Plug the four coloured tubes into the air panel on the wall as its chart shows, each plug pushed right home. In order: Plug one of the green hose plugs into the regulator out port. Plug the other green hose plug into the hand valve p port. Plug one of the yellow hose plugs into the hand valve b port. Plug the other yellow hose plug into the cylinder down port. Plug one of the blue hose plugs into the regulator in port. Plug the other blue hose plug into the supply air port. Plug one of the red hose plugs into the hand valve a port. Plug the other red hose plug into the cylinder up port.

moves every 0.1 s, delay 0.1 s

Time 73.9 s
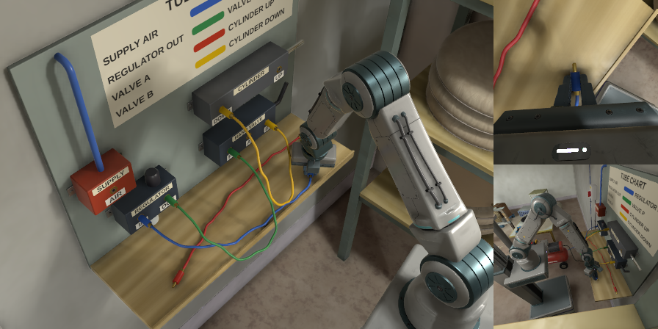C548 R540791501502596528600501492014e554660439

hold
hold
hold
R504488497500499500500
R509475494499498500500
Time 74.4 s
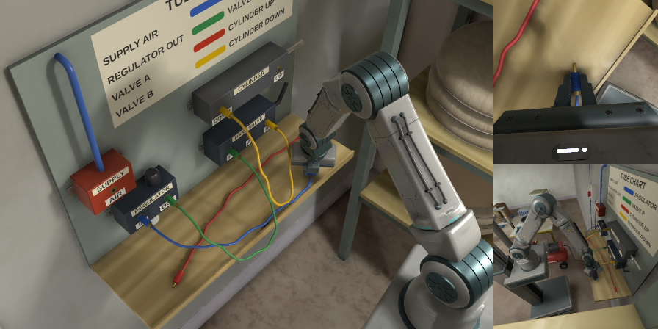C548 R540791501502596528600500492014e555659438

R520468484499496500500
R529470474499494500500
R530473464499494499500
R525475458498494499500
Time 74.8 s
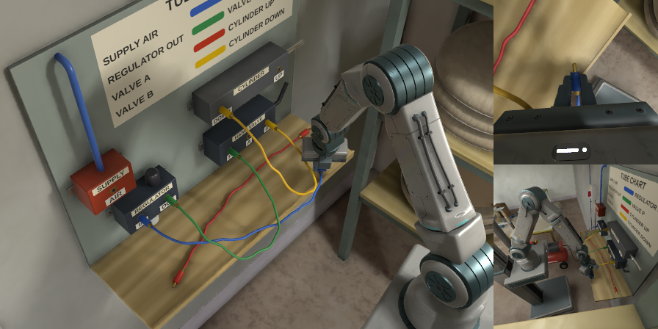C548 R549778493500596527600500499014e566647429

R518476454498493499500
R512476452498492499500
R502474451498492499500
R493474452498492499500
